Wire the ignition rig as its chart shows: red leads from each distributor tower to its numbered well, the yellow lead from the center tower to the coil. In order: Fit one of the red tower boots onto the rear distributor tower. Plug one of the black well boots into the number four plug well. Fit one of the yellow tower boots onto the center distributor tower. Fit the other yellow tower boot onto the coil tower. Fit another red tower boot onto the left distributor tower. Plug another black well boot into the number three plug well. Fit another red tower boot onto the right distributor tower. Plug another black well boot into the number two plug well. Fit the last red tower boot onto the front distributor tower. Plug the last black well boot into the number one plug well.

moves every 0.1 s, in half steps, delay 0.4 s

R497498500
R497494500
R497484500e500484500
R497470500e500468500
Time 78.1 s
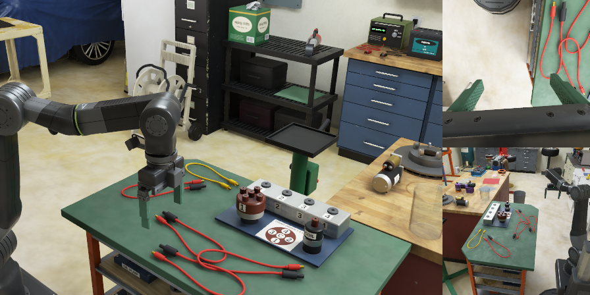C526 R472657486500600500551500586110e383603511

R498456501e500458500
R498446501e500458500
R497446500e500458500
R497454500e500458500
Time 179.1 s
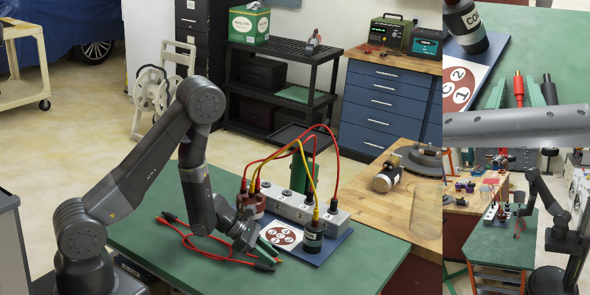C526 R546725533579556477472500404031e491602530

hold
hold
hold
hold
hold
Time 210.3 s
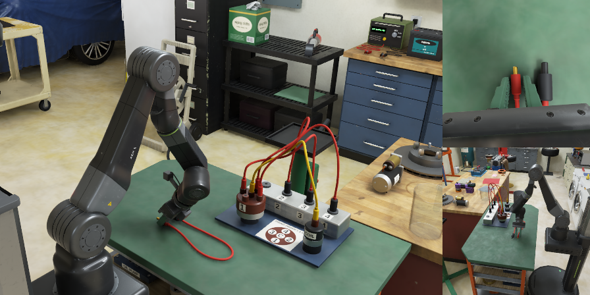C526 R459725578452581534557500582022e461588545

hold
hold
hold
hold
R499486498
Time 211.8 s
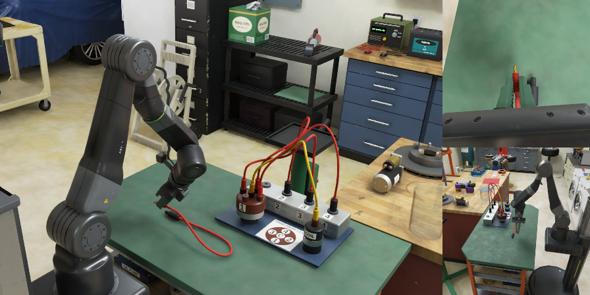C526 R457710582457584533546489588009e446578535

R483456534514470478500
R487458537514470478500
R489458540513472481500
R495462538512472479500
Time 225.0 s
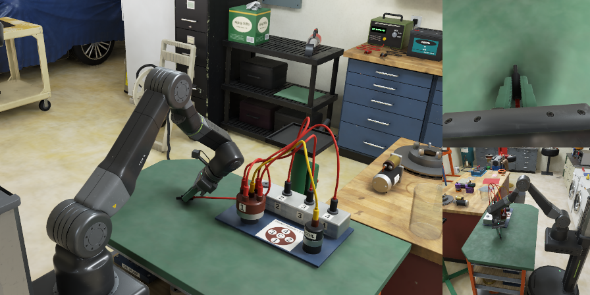C526 R475723613435575512517500598013e467607566

R541412532494506467500
R546410533494506465500
R548410537494506465500
R548412537494506465500
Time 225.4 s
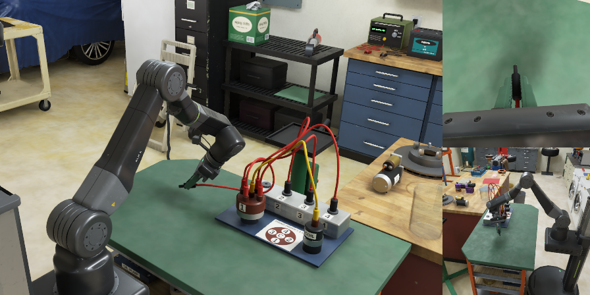C526 R478710615441580510519501598013e462600561

R550416535493504466500
R552420531492504464500
R554430523490506463500
R557444514490506463500
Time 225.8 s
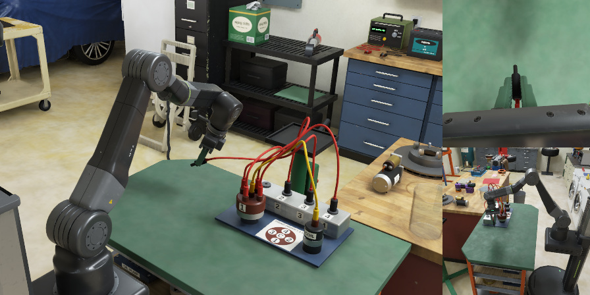C526 R488691622463592508523501597013e454593557

R561466503492506464500
R566486492492506464500
R570504481490506463500
R575520471489506464500
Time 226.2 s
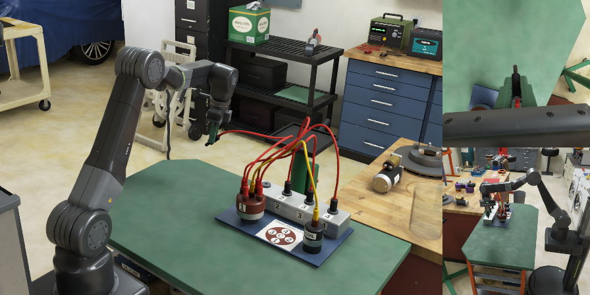C526 R499675629488599503527500596013e450591557

R579532463487508465500
R583538458487508465500
R583542458486508463500
R582544456484508464500
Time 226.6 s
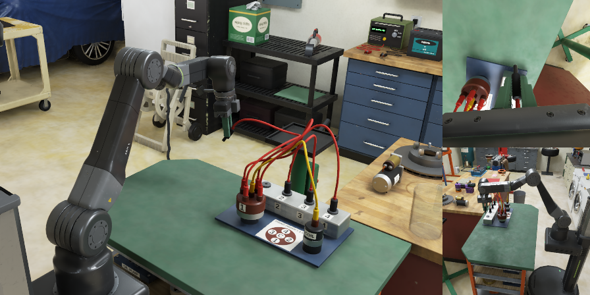C526 R513671629514599496531499595013e450592559

R578552458487506468500
R569558463489504471500
R546562475493504480500
R522562486496502491500
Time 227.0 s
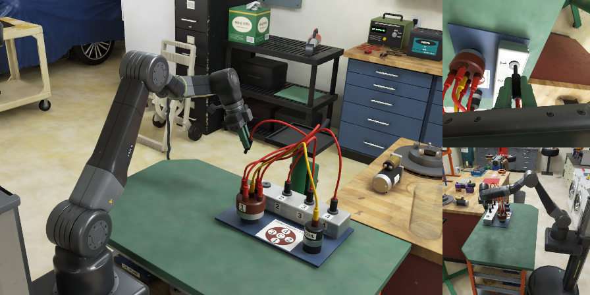C526 R530678621538591485536500593013e453596561

R507548493
R499532496499500498500
R498516497
hold
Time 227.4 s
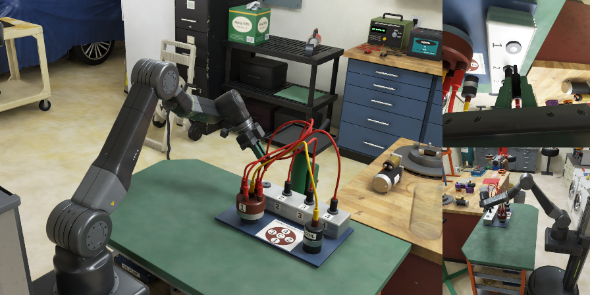C526 R545690614555580476540500592013e460602566

hold
hold
hold
hold
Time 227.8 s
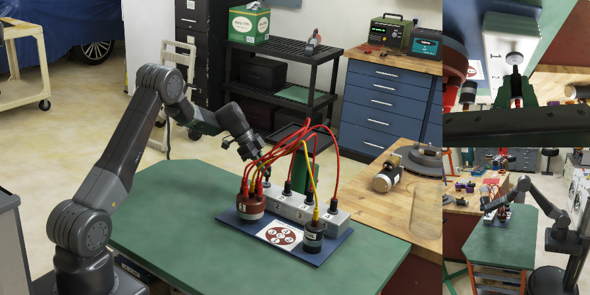C526 R546698613556579475540501592016e461606568

R498502497
R498506497502500499500
R496510498
R499510498
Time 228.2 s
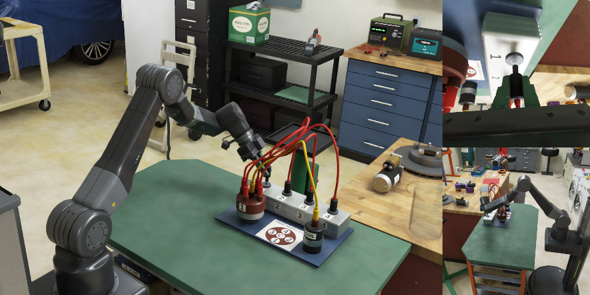C526 R546698613556579475540500592019e462606568

R499510498
R499510498
R498510497
R499514498
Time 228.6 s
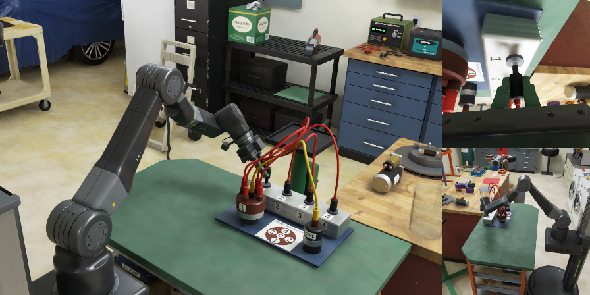C526 R545700613556579476540500591020e462606568

R500520497
R500516497
R500514497
R500512497
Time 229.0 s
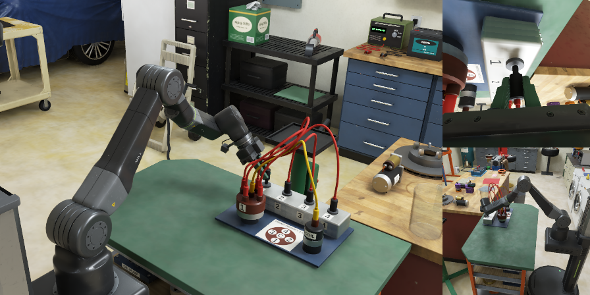C526 R545701613557579476540499592020e462606569

R500516497
R500520497
R500522497
R500522497
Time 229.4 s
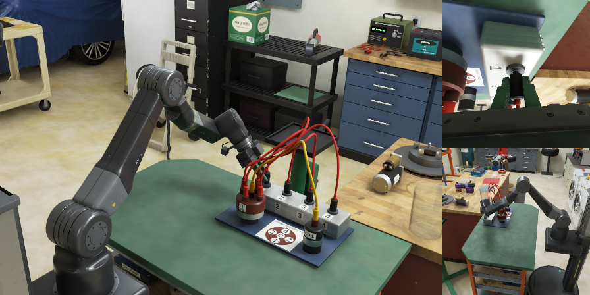C526 R545704613556579475540500592020e462608570

hold
R500516497
R500512497
R500506497
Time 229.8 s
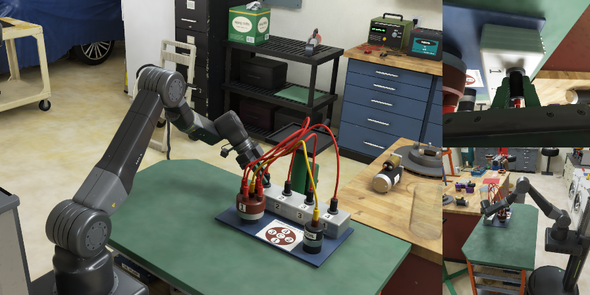C526 R545705613557578475540500592020e463609570

R500502497
R500498497
R500496497
hold
hold
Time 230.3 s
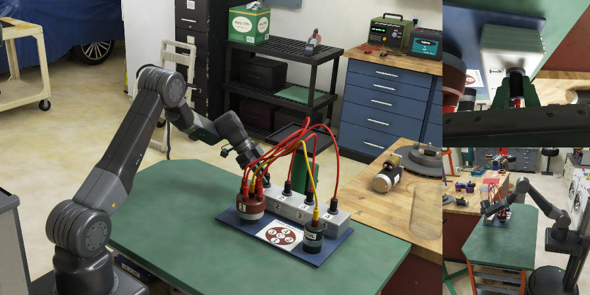C526 R545705613557578475540500592020e463609570

R500496497501500502511
hold
hold
hold
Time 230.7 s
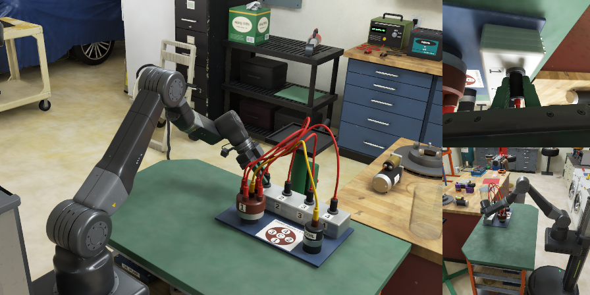C526 R545705613556579475540500592020e463608570

hold
hold
R496496501
R490486503
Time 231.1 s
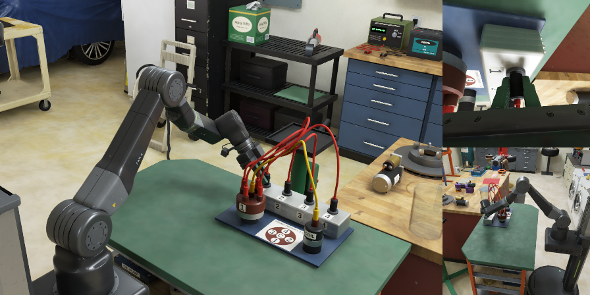C526 R545705613556580476540500592028e463608570

R480472507
R471456511
R460450519500498500500
R441456535501492504500
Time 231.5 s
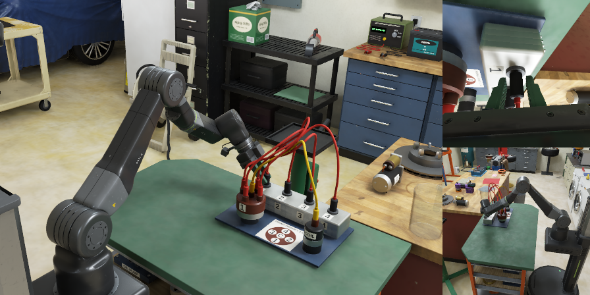C526 R545705613556579476540500591031e463608570

R430464553497484510523
R439460573496476515500
R458456585496472518539
R474454588497470520500
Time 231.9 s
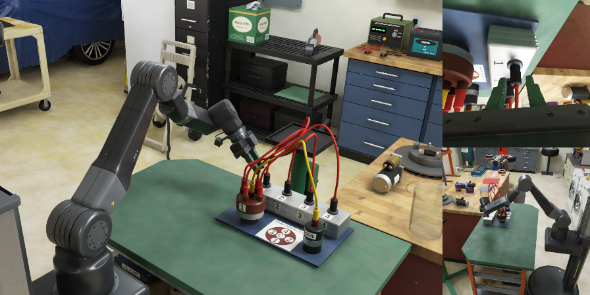C526 R538696617556580477539500592031e458604568

R487460578497472517500
R501484553499478513500
R511512529501484509500
R517524510501492504500
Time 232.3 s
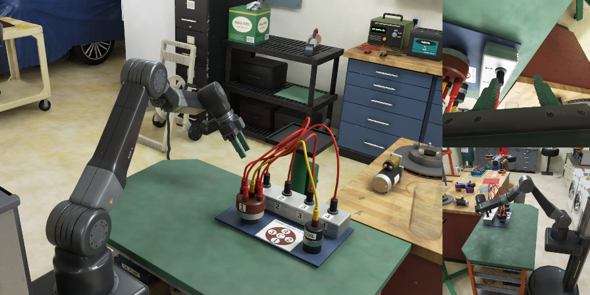C526 R527687633550585484522506597067e451603571

R513520498
R506510495
hold
hold
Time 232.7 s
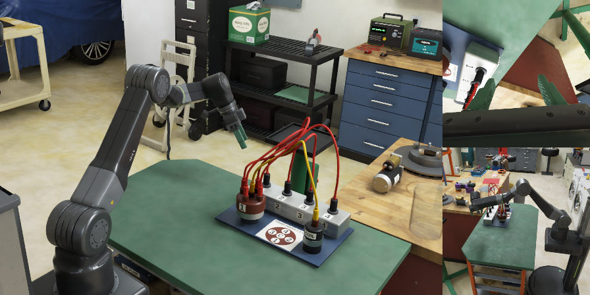C526 R527686644544589490506508599070e452608575

hold
hold
hold
hold
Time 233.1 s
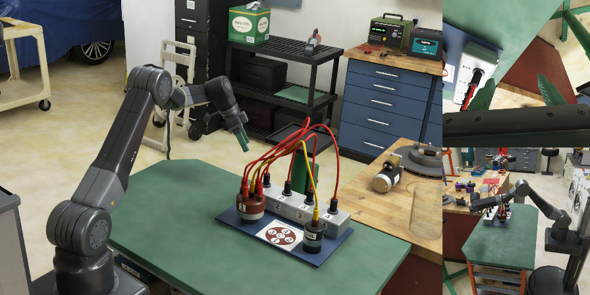C526 R529688644544589490506508599070e454610576

hold
hold
hold
hold
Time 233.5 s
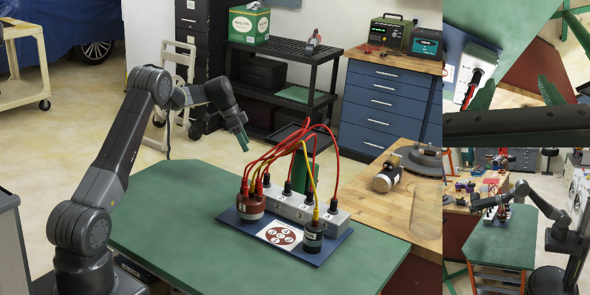C526 R529688644544589490506508599070e453610576

hold
hold
hold
hold
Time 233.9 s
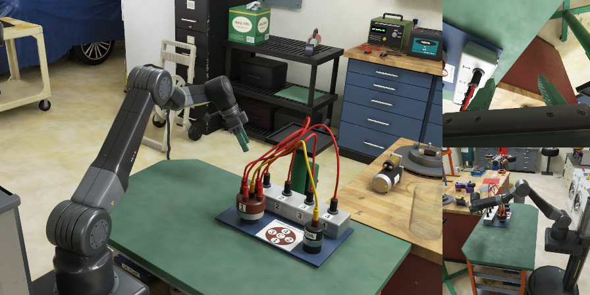C526 R529688644544589490506508599070e453610576

done
